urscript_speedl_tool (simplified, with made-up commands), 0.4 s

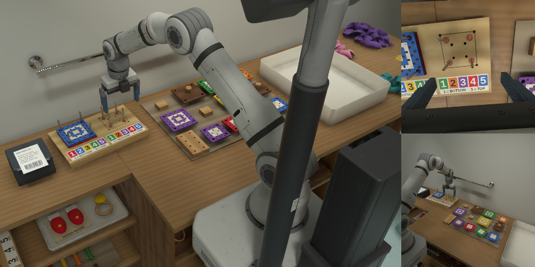R -258 871 1197, -4 100 5, 80 0 59, 110. Base. Camera 994, 1 64 77, 100 -2 0

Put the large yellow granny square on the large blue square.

speedl(in_tool([-0.057, 0.233, -0.002, -0.01, -0.02, 0.02]), a=5)
rq_move(0)
set_base([0.000, 0.000, 0.000])
